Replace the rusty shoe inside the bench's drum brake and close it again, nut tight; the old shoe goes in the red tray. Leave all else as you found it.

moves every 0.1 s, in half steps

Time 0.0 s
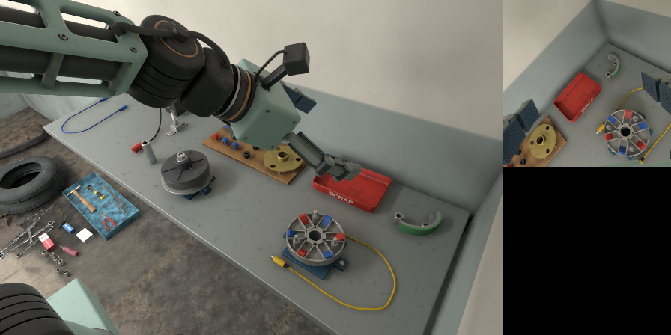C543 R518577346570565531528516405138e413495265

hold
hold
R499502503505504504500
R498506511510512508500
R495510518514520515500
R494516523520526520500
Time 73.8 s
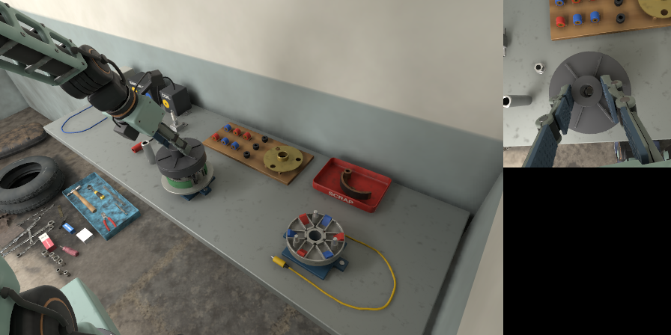C543 R436613397524589539586499450041e415497298

R500508500500500500500
R502516499
R499518498
R499522498
R499524498
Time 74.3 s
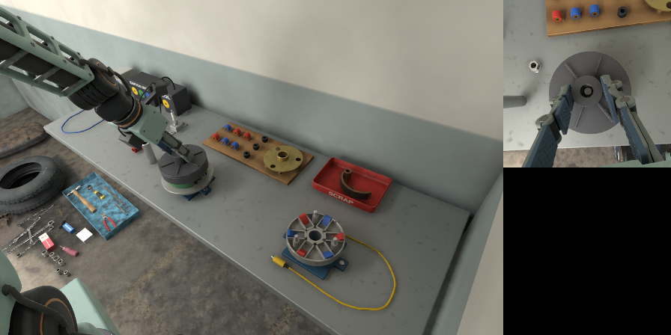C543 R436620397524589539586499450041e414498303

R501524497
R499520498
R499510498
hold
hold
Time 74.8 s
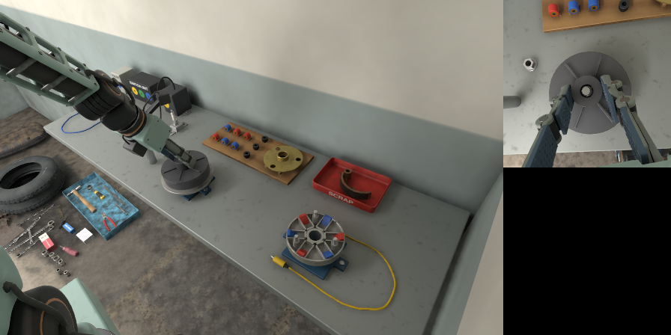C543 R436624397524589539586499450041e412500306

R499502498498500501514
hold
hold
hold
R501490497
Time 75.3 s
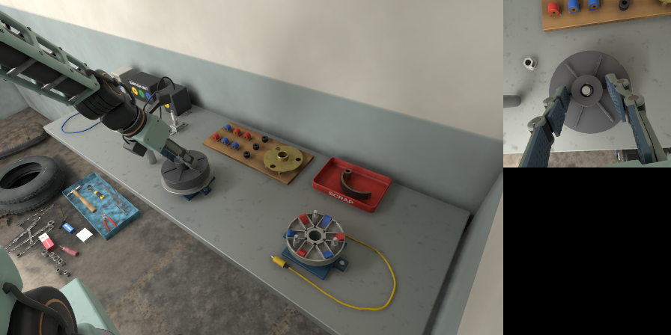C543 R436624397523589538586499450055e413500307

R502468499
R498452508
R492450522498504504500
R486464540494512509480
R478480562491520515500
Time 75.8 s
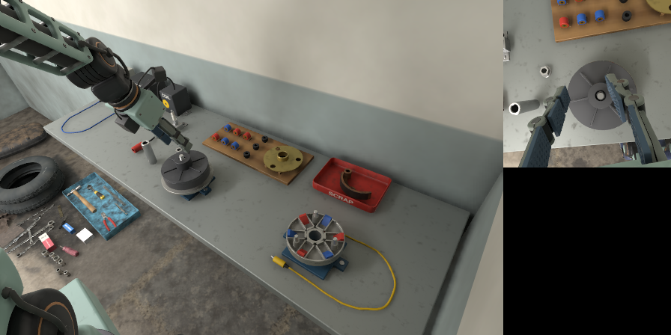C543 R434614403521591534583501444052e415499304

R472494575486522519500e486532578
R469500582486524519500
R469502582488524518500
R472502582488526518500
R477512572485526517500
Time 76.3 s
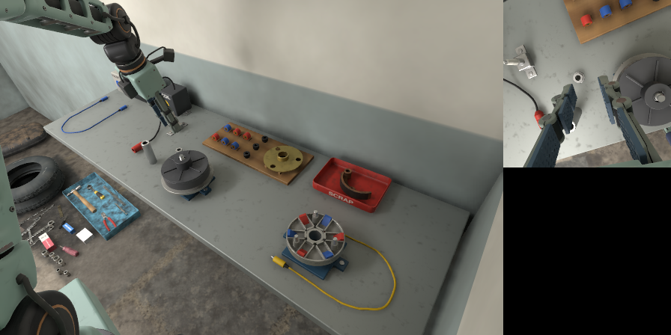C543 R426614424511598517567505426035e412511328

R480532554486526516500
R488554534485526514500
R494570516485526514500
R499572506488522510500
R500560500491518508500
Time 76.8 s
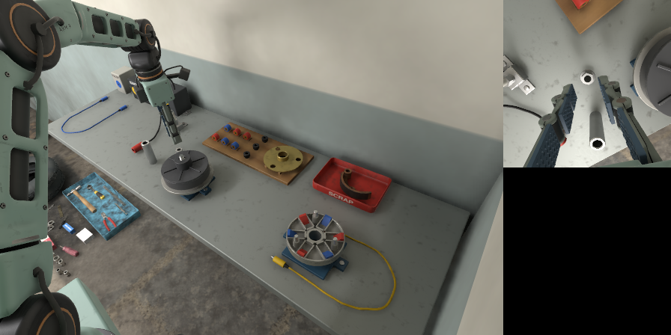C543 R424630430502600501547500412035e415528346

R500536500494512506500
R500516500497506502500
R500504500
R500500500
hold
hold
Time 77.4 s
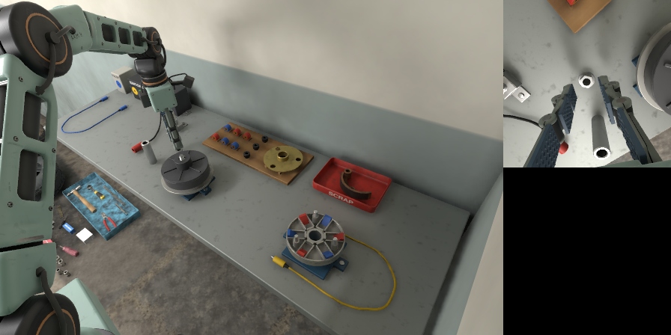C543 R424634430500600499544499410035e416531349

R500516500e493506504
R500532500e494512509
R500538500e497514509
R500532500
R500518500
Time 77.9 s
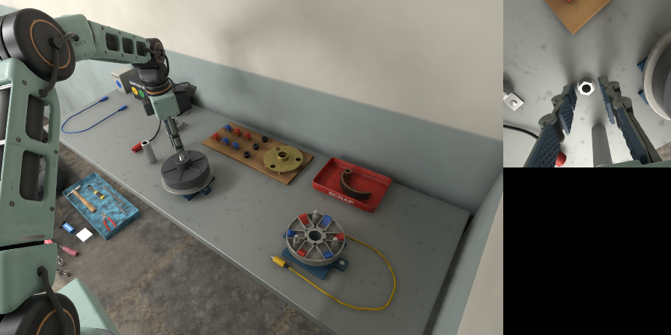C543 R424641430500600498544498410035e415534351

hold
R500500500
R500500500500500500464
hold
hold
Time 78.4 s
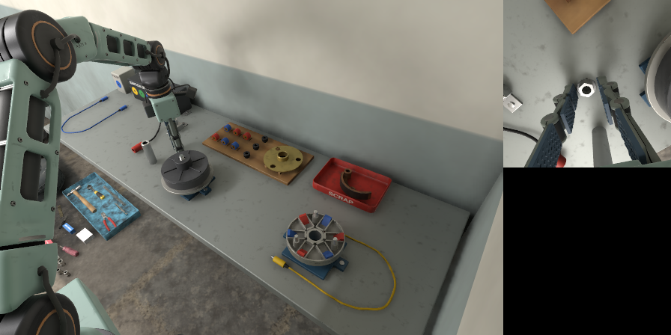C543 R424642430500600499544499410027e415534351

hold
hold
hold
hold
hold
R500478500500498500500
